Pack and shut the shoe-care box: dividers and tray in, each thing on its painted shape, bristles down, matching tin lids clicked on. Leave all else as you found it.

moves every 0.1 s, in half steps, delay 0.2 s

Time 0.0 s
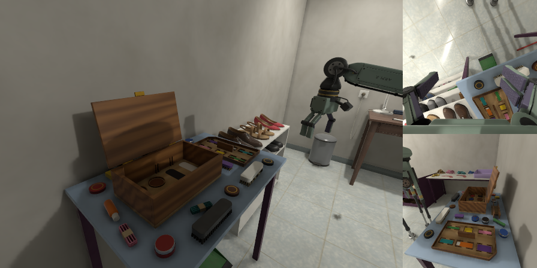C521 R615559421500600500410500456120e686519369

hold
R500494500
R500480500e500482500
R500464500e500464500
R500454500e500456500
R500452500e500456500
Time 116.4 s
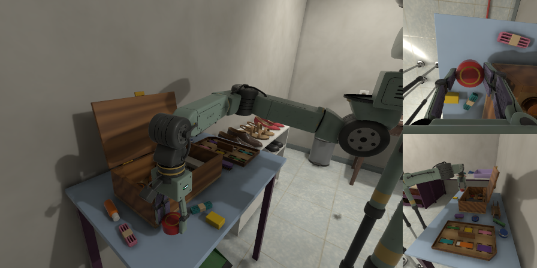C521 R484592343500600500418500557055e537527417

R500422534500520500500
R477430557500524500500
R452452577501528498500
R437478589501532498500
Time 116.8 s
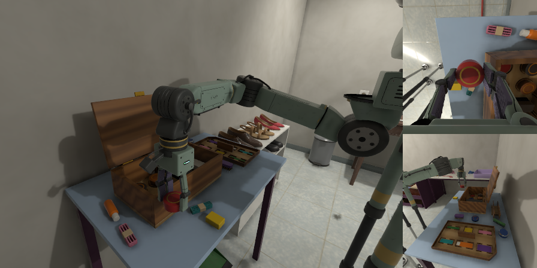C521 R484577349499600500426499567055e540520420

R432502595503534500500
R441530581502532501500
R451552563502530501500
R471572533500526500500
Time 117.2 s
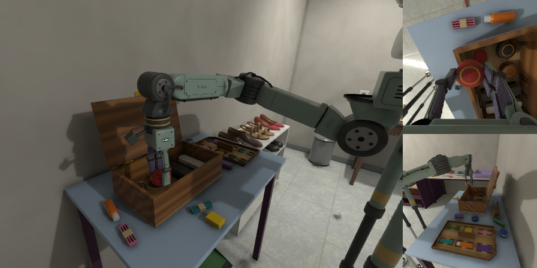C521 R470575370500600500447500585055e542520423

R489582507500522500500
R498572490499516502500
R502548486499508502500
R502524491
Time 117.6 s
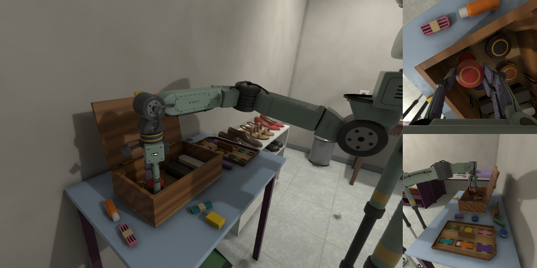C521 R466591374501600500462500592055e541527424

hold
hold
hold
R501516498
R501534498
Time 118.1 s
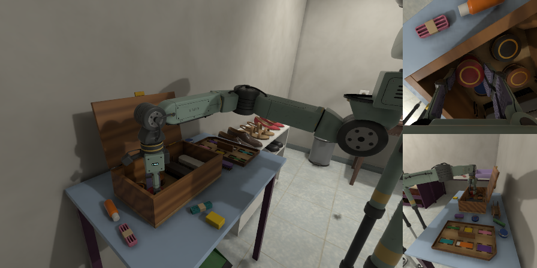C521 R466594373500600500462500593055e541529424

R500538500
R498530499
R500514500500500503500
R500504500
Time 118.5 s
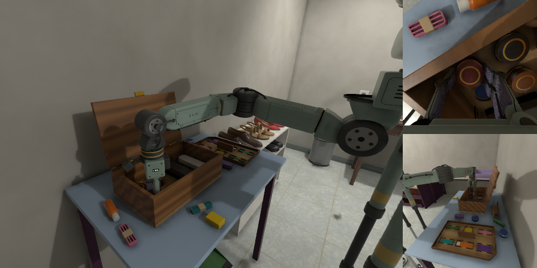C521 R466600373500600500462501593055e540532424

hold
hold
hold
hold
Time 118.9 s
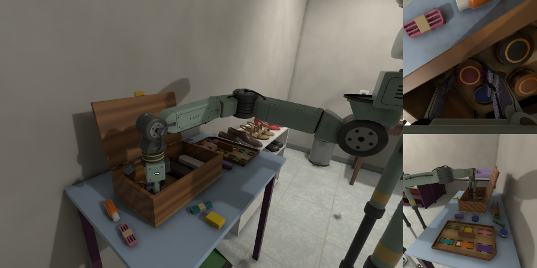C521 R466601373499600500462500593055e540532424

hold
R501502498
hold
hold
R500502500498500499510
R500502500498500499507
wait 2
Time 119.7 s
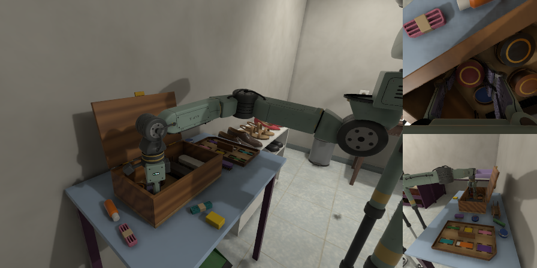C521 R466602373500600499462501593060e540532424

hold
hold
R500464500500500500504
R502434504
R509436523
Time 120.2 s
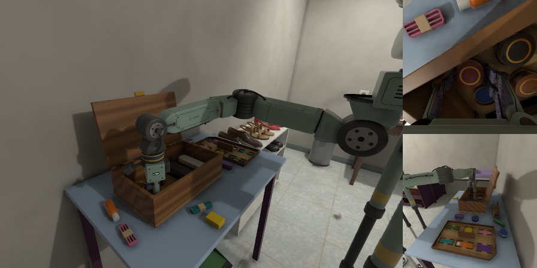C521 R466601373500600499462501593062e540532424

R518458547500500500500
R530466576499498502500
R543464597499496502504e561488576
R552464605499496502500
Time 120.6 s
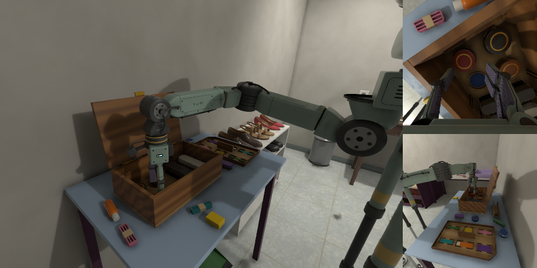C521 R470588382499600499462501592066e547525432

R555468605497496500505
R557470609497496500500
R558472610497494500505
R557474606499494502500
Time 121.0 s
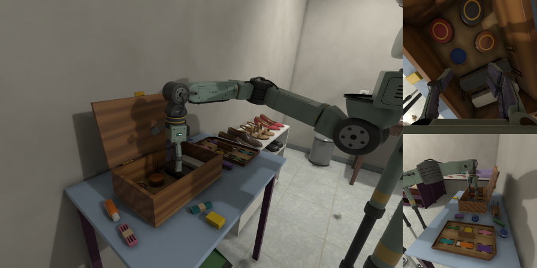C521 R482580406497600497459501591075e564522449

R558476608499496502500
R560482609497496500500
R560490609497496500500
R557506609497496500500
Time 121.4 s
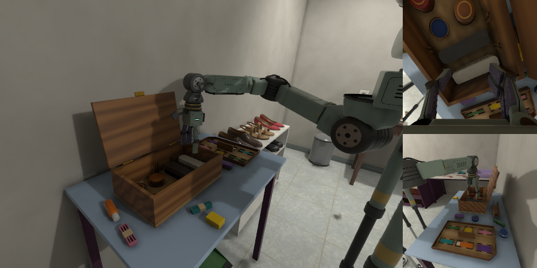C521 R493576426495600496456502590079e578521457

R554522606497498503500
R542544586500502506500
R531558566502506504500
R519556543503506503500
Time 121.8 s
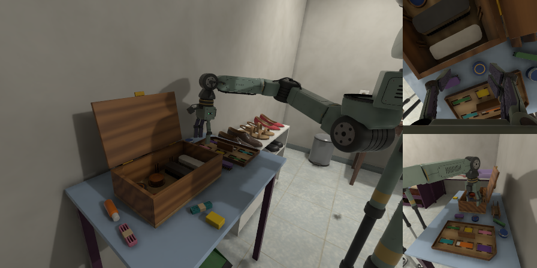C521 R505578449493600493454503589079e597524465

R508542525503504503500
R504524511
hold
hold
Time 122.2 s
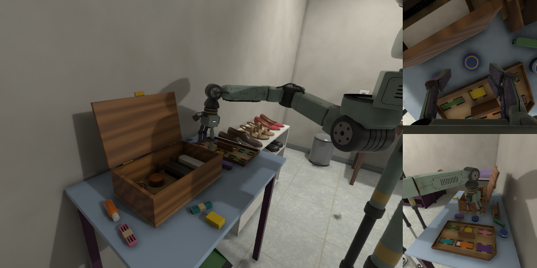C521 R509589458491599495457500590079e604531467

hold
R494520500
R490544502
R490558499
R490556499
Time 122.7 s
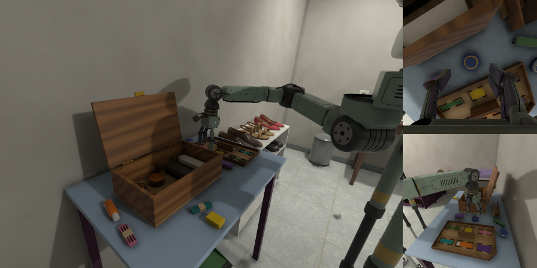C521 R508592458491599495457500590078e603533467

R494548498
R496536499
R498520499
hold
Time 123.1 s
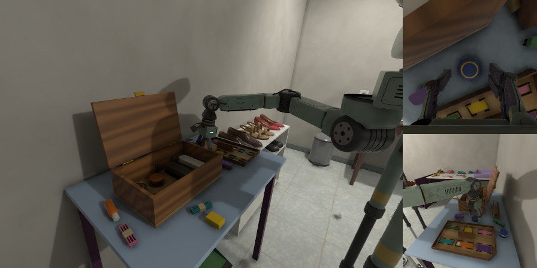C521 R506603458491599495457500590079e602537467

hold
R500500500500500500469
R500500500
hold
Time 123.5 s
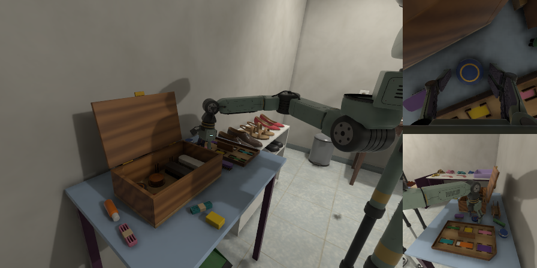C521 R506605458491599495457500590078e602539468

hold
hold
hold
hold
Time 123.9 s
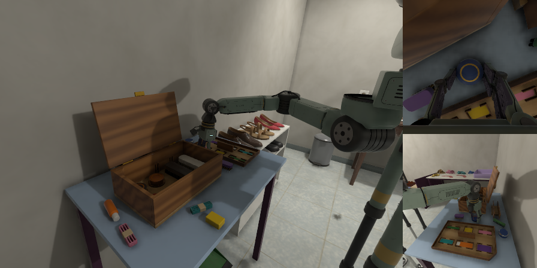C521 R506605458491599495457500590056e602539468

hold
hold
hold
R502480501
R503462505
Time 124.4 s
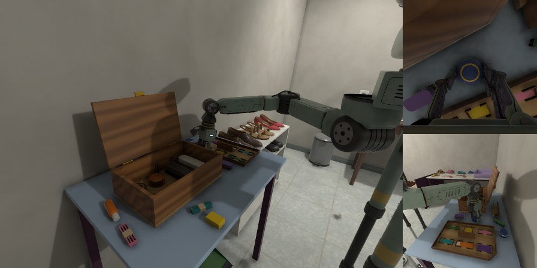C521 R506605458491599495457500590055e602539468

R505454525
R504458551
R508460586
R513464611
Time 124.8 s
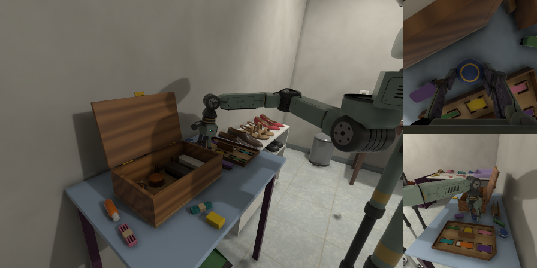C521 R507599460491599495457500590055e603535468

R515474624
R516480626503502500500
R514482620
R512486603
